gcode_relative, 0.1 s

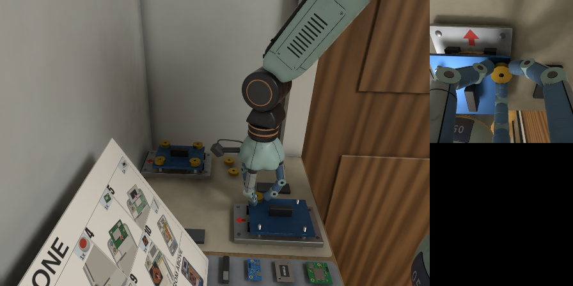R 377 -167 51, -1 0 -100, -46 -89 0, 22, tips 0 -19 147, 17 9 146, -16 10 147. Base. Camera 448 419 519, 4 -86 -50, -100 -5 2

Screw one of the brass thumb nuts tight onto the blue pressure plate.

G91 G1 X-0.8 Y0.3 Z-0.2 A-0.1 B0.2 C-12.3 S7.0
